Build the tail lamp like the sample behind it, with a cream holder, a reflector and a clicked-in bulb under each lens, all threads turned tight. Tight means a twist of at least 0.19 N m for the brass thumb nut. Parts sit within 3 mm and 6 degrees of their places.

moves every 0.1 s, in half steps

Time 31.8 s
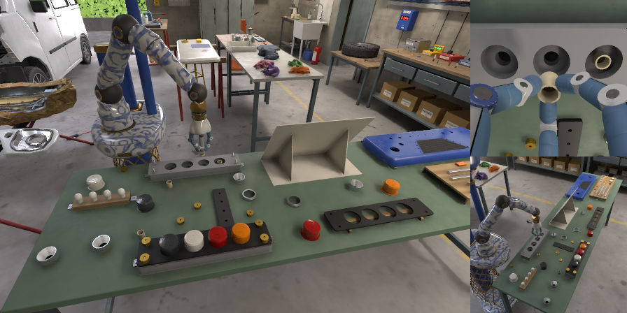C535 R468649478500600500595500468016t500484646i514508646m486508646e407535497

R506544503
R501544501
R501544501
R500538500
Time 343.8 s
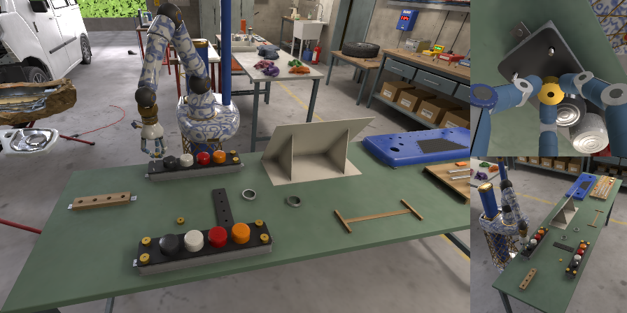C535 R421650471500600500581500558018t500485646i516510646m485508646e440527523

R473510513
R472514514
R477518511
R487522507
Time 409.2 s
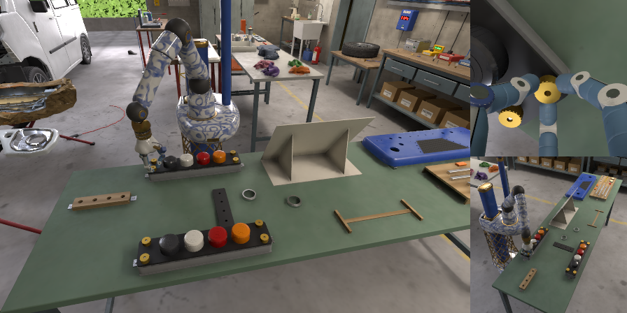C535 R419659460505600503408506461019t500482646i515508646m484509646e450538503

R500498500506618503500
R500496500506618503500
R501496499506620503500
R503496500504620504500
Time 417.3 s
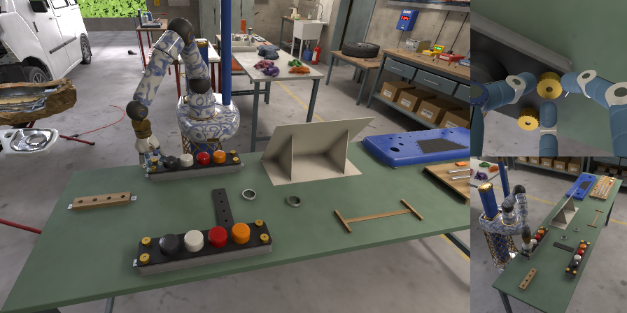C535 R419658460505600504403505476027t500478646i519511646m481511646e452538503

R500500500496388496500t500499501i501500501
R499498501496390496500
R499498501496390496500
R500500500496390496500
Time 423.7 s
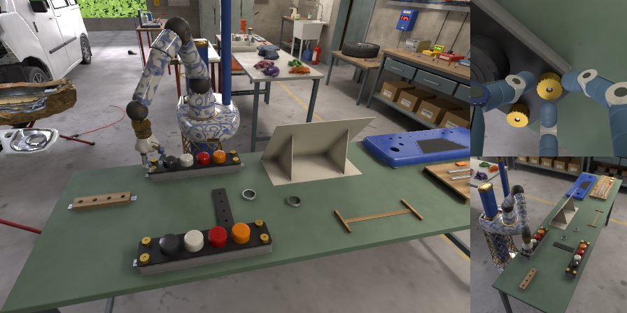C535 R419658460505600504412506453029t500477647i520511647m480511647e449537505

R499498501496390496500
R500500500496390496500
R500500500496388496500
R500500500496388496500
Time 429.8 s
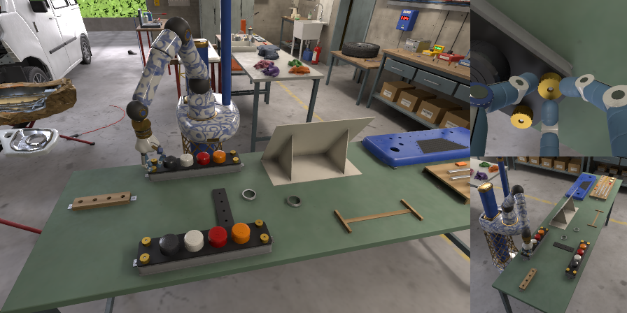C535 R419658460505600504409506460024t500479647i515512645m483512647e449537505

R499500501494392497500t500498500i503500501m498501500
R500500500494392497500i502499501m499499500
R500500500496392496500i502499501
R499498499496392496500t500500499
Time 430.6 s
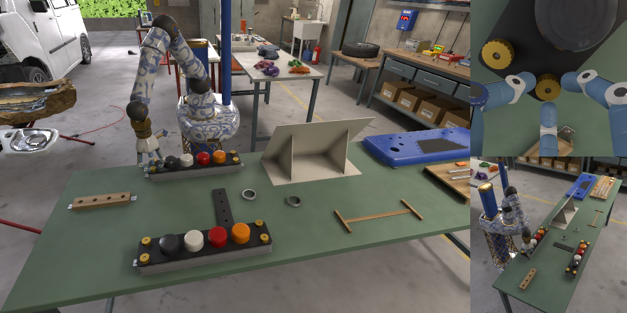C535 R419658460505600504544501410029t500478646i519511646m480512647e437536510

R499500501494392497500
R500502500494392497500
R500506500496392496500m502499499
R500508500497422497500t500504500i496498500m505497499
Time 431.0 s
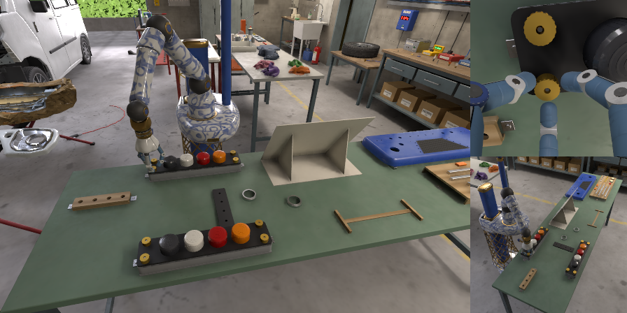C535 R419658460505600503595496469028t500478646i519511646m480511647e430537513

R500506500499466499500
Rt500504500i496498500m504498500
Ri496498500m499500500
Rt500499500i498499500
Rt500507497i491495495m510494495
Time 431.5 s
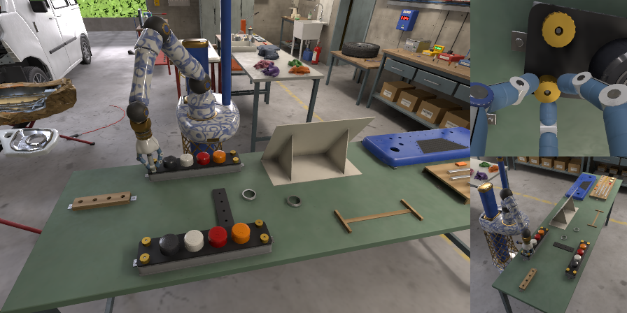C535 R419659460505600503599495484022t500481647i515509647m483510647e429537513

R500502500t500515493i483489489m520489489
R500502500500508500500t500517492i481489488m520489489
R500500500501516501500t500518491i480488487m521488487
R500500500501522501500i479487486m521487487
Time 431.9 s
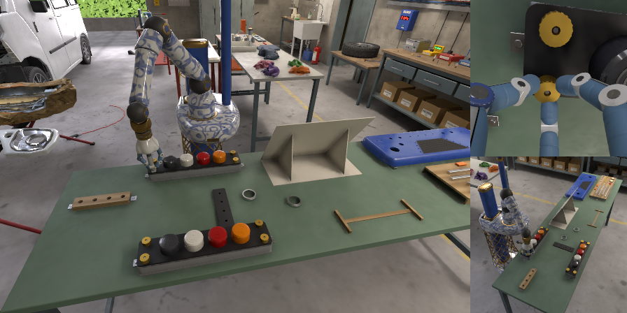C535 R419659460505600503597496478017t500483646i514508646m486509646e429537512

R500500500501524501500m521485486
R500498503501524501500t500518490i478487485
R500498503500524500500t500520489i475487483m521483484
R500500503500524500500t500523487i472486480m523480481
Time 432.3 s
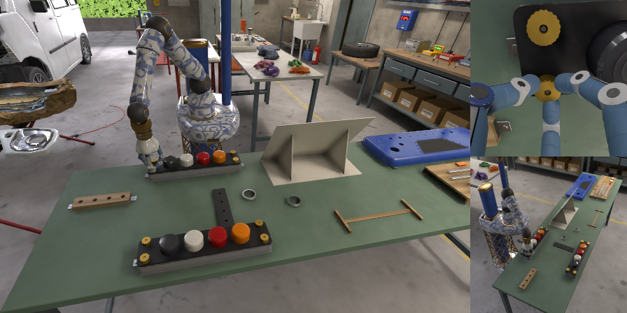C535 R419659460505600503592497462017t500482646i515506646m488511645e431537512

R500498503501524501500t500524486i470486478m524479480
R500498503503524500500m523478480
R501498504501524499500i469488479m521477481
R501498504500520500500i468489478m520476481
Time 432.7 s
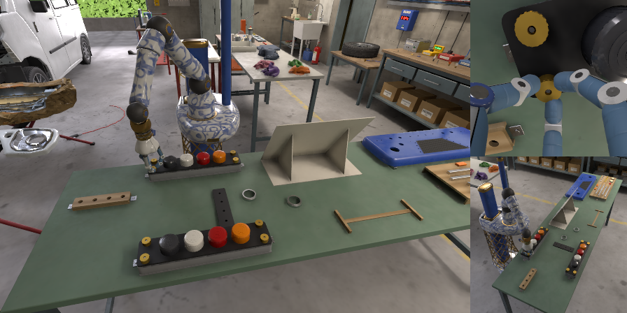C535 R419659460505600503585498447017t500483646i516505646m490512645e432537511

R501498504501514501500
R501498504501512501500m519474481
R501498504501510499500
R501498504501510499500
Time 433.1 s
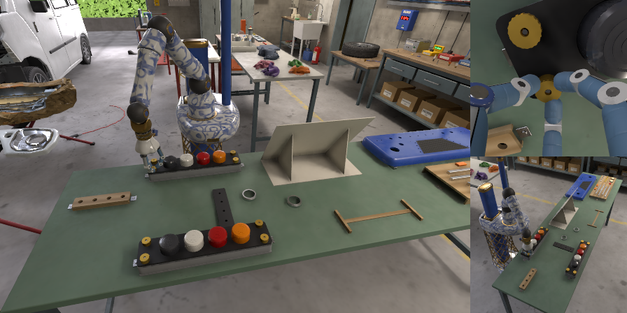C535 R419659460505600503580498440017t500483646i516505646m490512645e433537511

R501498501500498500500t501524486i467490478m518473481
hold
Rt501524486i467491478m518472481
hold
Rt501524486i467491478m517471480
R500496503t501514493i481493490m514485490
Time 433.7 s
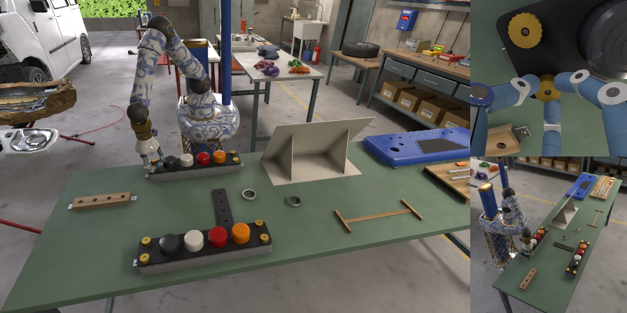C535 R419659460504600503581498442017t500482646i515505646m489511645e433537511

R500488503t500501499i498499499m501498499
R500484503t500499500i501500500m499500500
Rt500499500i501501500m499500500
R500496500t500498500i503502500m498501500
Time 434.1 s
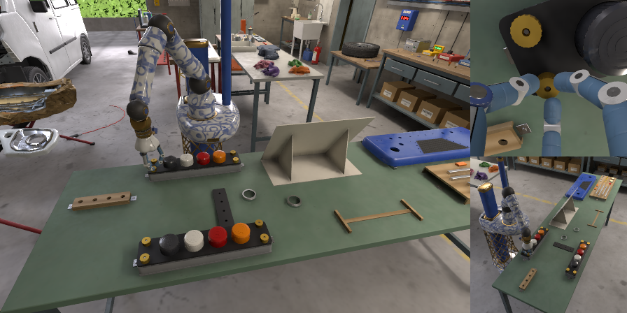C535 R419657460504600503581498441018t500481646i516505646m488511645e433536512

Ri503503500m496501500
Rt500498501i502504501m495500501
Rm495499501
Ri501503501m496499501
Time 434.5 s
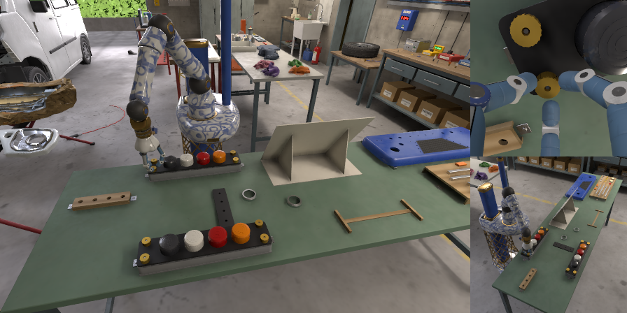C535 R419657460505600503581498441025t500479647i519509646m484512646e433536512

R500492500t500499500
R500476500
R500454500m499500500
R500428500
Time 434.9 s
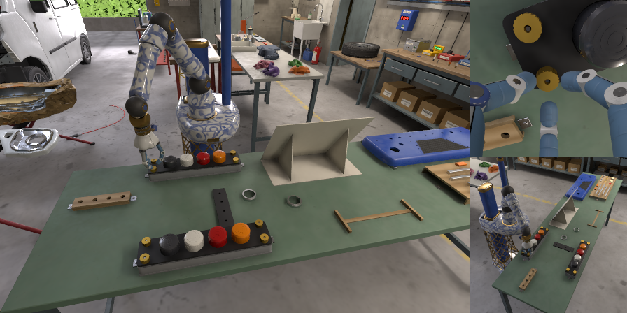C535 R419652460504600503581498441028t500478647i519511647m481511646e435534515

R500406500
R501394501
R503394503
R506394503
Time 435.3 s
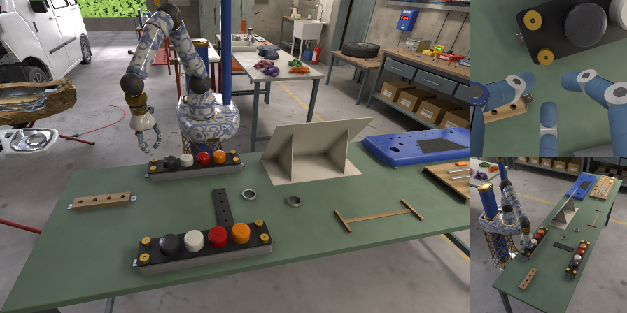C535 R419631460504600503581498441028t500478647i519511647m481511646e440527524

R524410513500496500500t500495500i504503500m496502500
R556444532499488501500t500490500i509505500m491505500
R582474549499482501500t500485500i513508500m487508500
R593490554499480501500t500483500i515509500m485509500
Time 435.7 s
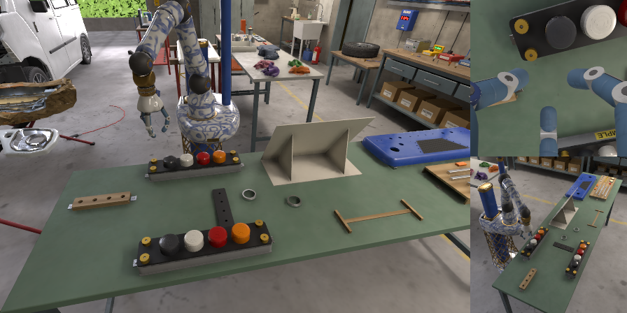C535 R430618466503600502585499447046t500468647i527516647m473515646e449521536

R594498553499480501500t500483500i516509500m484509500
R596502554499480501500t500483500i516509500m484509500
R592500553499480501500t500483500i516509500m484509500
R583500550499480501500t500483500i516509500m484509500
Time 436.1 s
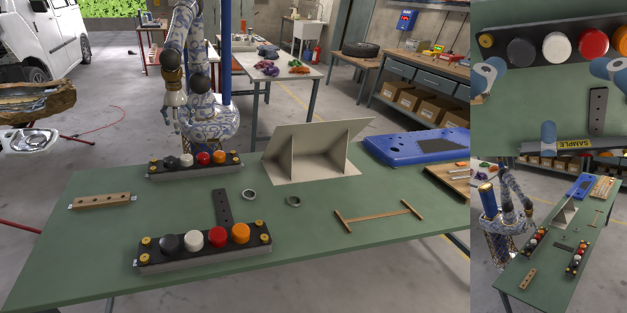C535 R449618478500600500592500460091t500446647i546527647m454527647e459518549

R566506539500484500500t500483500i516509500m484509500
R542516523t500482499i516509499m484509499
R521520510t500487500i515509499m485509499
R508512503t500490500
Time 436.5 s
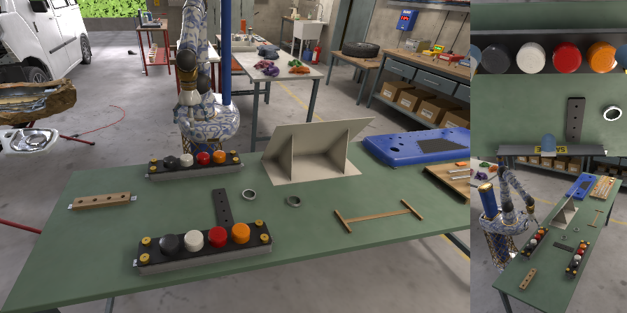C535 R459621483500600500594500467137t500423647i567538647m434538647e462517554

Rt500494500m495503500
hold
hold
R500500500
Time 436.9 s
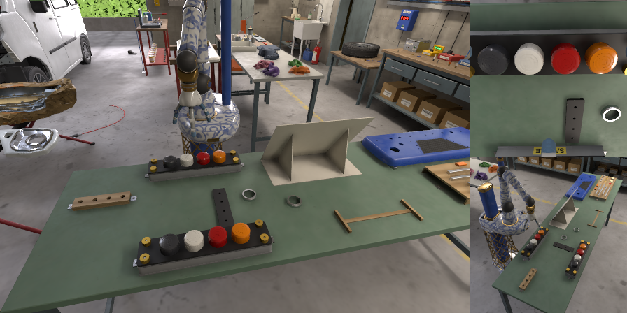C535 R460621483500600500594500467142t500417647i571541646m429541646e462517554

Rt500501500
hold
hold
hold
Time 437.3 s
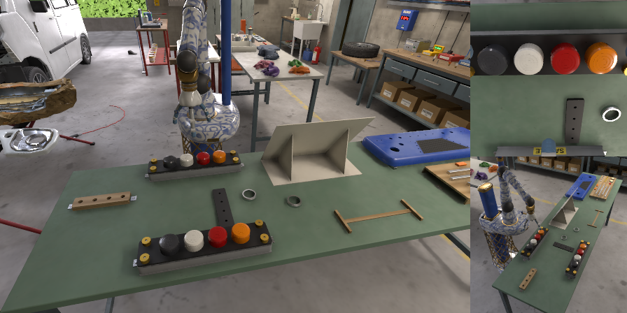C535 R460621483500600500594500467142t500418647i571541646m429541646e462517554

hold
hold
hold
hold
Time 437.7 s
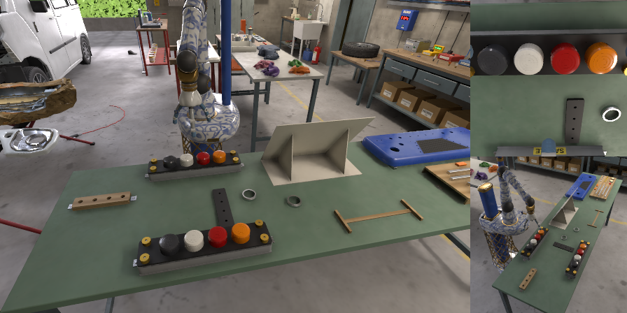C535 R460621483500600500594500467142t500418647i571541646m429541646e462517554

done
